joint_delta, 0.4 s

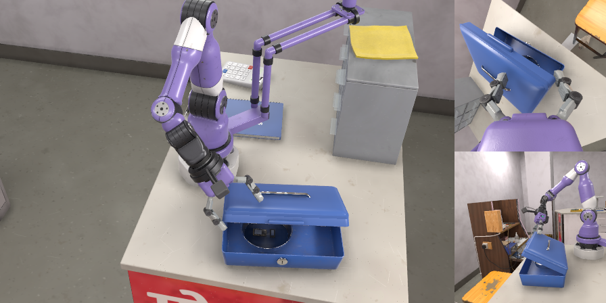R joints 54 2 130 -48 36 -11, 264 -84 1074, 49 35 -80, -5 -90 -43, 79. Camera 850 -512 1898, -62 41 -67, 55 84 1

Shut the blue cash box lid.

R495569488510449631499
